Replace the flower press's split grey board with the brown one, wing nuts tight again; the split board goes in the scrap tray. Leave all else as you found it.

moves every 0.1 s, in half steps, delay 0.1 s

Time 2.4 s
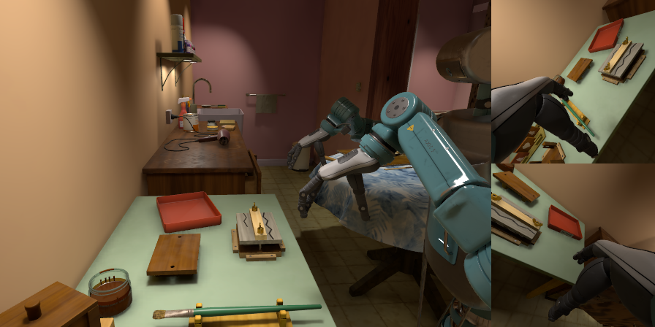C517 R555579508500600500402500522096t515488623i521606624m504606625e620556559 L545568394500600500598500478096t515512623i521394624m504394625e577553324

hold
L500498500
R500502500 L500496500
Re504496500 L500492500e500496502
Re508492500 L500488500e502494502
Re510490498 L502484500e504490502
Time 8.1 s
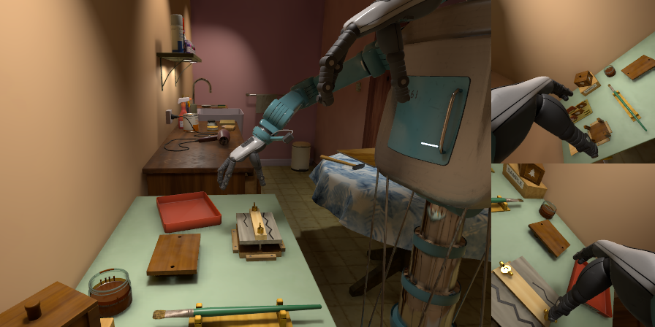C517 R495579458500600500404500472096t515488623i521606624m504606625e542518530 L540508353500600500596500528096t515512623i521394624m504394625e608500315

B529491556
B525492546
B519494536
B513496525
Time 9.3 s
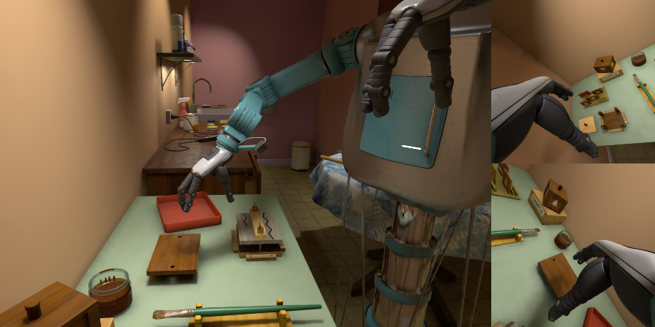C517 R479579430500600500411500454096t515488623i521606624m504606625e515518513 L544508337500600500589500546096t515512623i521394624m504394625e617500313

hold
Ri501500500
Ri502500500m501500500
Rm502500500
Rm502500500
Ri501500500
hold
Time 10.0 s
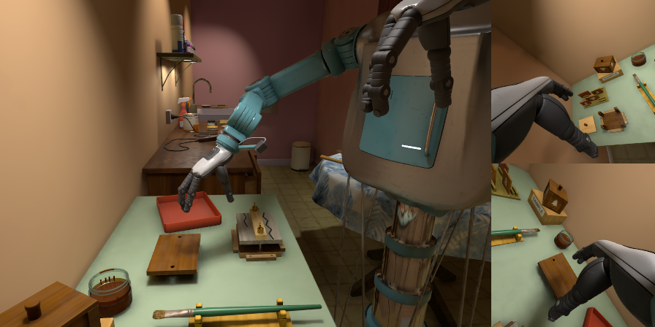C517 R479579430500600500411500454096t515488623i524605624m506606625e515518513 L544508337500600500589500546096t515512623i521394624m504394625e617500313

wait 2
R520508507500498500500t500505501i500492501m500494500
R543516514500496500500t500510501i500486501m500489500
R553520517500496500500t500512501i500486501m500488500
R553520519500496500500t500513500i500489500m500488500
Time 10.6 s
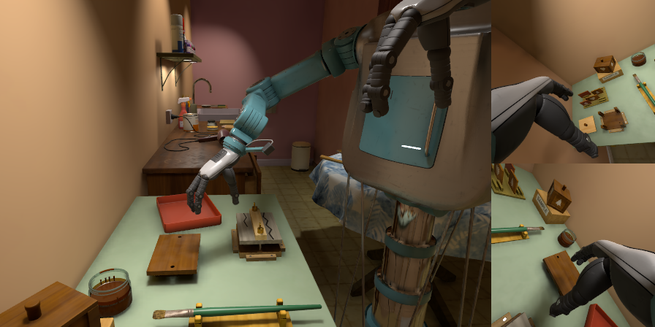C517 R486581433500600500412500452083t515497624i524593626m506597625e517520517 L544508337500600500589500546096t515512623i521394624m504394625e617500313

R553520517500494500500t500512500i500489500m500488500
R553520517500494500500t500512500i500489500m500488500
R553520517500494500500t500513500i500489500m500488500
R553520517t500512500i500488500m500488500
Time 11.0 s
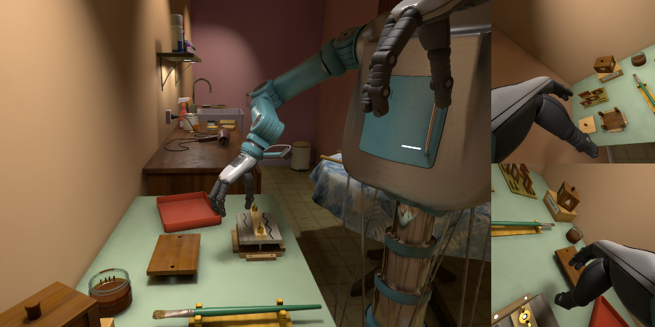C517 R497586437500600500415500448055t515511624i524580626m506582625e521522522 L544508336500600500589500546096t515512623i521394624m504394625e617500313

R553522517500496500500t500510500i500488500m500488500e513506517
R553524517500494498500t500509500i500487500m500488500
R547528516500494498500t500509500i500494500m500489500
R539530514500496500500t500509500i500495500m500495500
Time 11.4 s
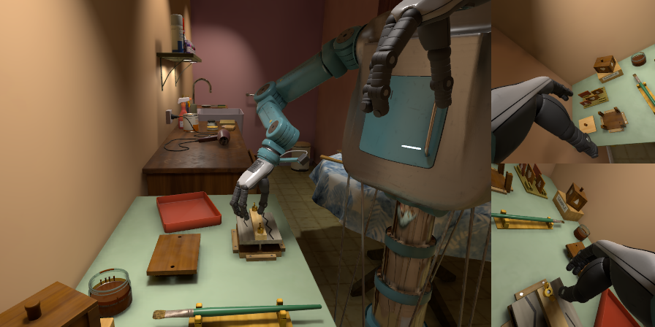C517 R508591440500600500416500445029t515523624i524566626m506568626e524524525 L544508336500600500589500546096t515512623i521394624m504394625e617500313

R524524509t500504500m500496500
R510514502t500504500
R500506498t500506499i500496499m500495499
R498504500t500502500i500500499m500499500
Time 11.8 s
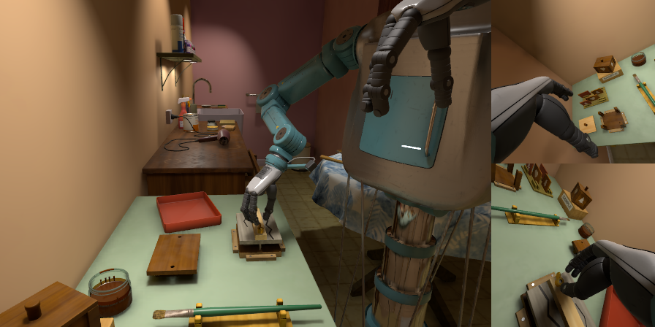C517 R511594441500600500417500445019t515529624i524563626m506564625e526526526 L544508336500600500589500546096t515512623i521394624m504394625e617500313

Ri500501500
hold
hold
R498506502500498500500
R498514504500496500500
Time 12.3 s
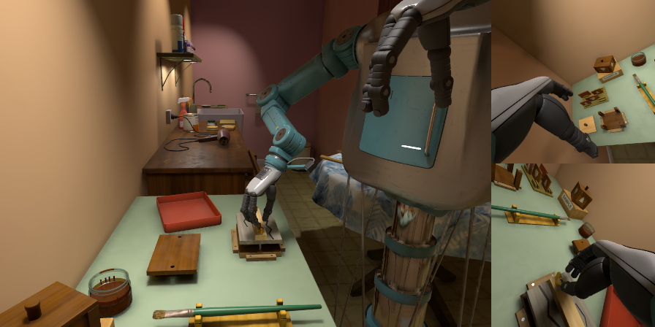C517 R511595441500600500417500444019t515530624i524564626m506563625e526526526 L544508336500600500589500546096t515512623i521394624m504394625e617500313

R498524504
R500530502500494500500
R498520500500474500500
R498508498500450500500
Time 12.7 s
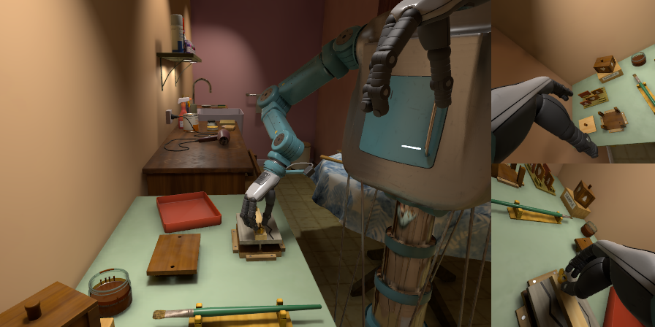C517 R511600442500600500423500437019t515530624i524564626m506563625e526526526 L544508336500600500589500546096t515512623i521394624m504394625e617500313

R496500498500438500500e475456511
R496500498500438500500
R498498496500442500500
R498500496500446498500
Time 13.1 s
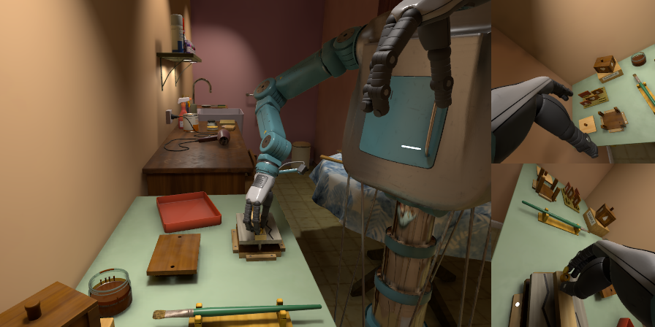C517 R510600441500600500457500410021t518528625i523565626m506563625e521517527 L544508336500600500589500546096t515512623i521394624m504394625e617500313

R500500496500450498500t496502499i500499499
R500498496500454500500t495502499i501498499
R498498498500470500500t495503499
Rt495503499
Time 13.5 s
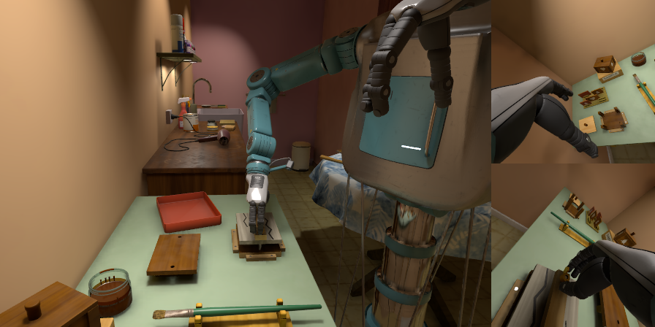C517 R510600441500600500485500401020t516528625i524564625m506563625e515509523 L544508337500600500589500546096t515512623i521394624m504394625e617500313

R500500500500498500500
Ri500500501
hold
Rt500499500i499503500m500503500
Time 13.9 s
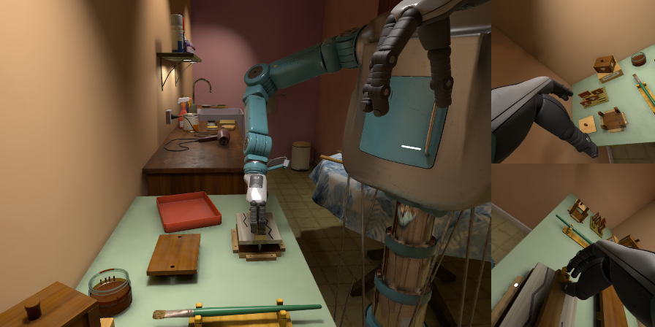C517 R510600441500600500488500401018t513530624i524563625m506563625e514509523 L544508337500600500589500546096t515512623i521394624m504394625e617500313

R492502496500506500500t500498500
R482504491500510500500
R477506481500512500500t500495500i500504500m500504500
R477504471500514500500t501496500i500503500m500502500
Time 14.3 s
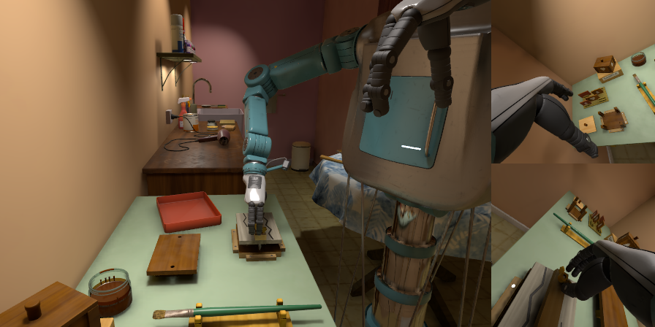C517 R508600439500600500483500401024t514527624i523566625m506566625e514511521 L544508337500600500589500546096t515512623i521394624m504394625e617500313

R484502461500514500500t501493500i500506500m500506500e497518472
R496500454500514500500t501495500e499522470
R516500461500512500500t501496500e507528480
R531500474500512500500e514532495
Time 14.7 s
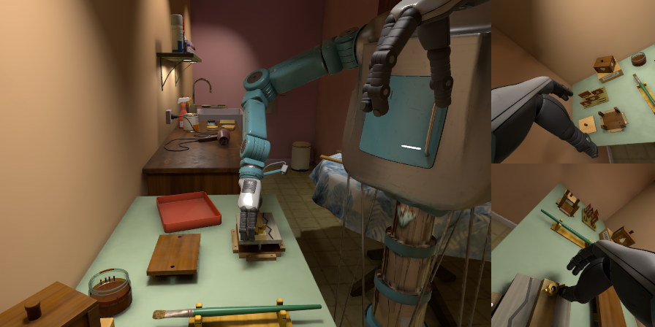C517 R506601431500600500473500404038t514519624i523572625m506572625e515516516 L544508336500600500589500546096t515512623i521394624m504394625e617500313

R540500494500514500500t502500500e521530511
R541500512500514500500t503501500e523524523
R530500531500514502500t503501500e524514535
R514500543500514502500t503501500
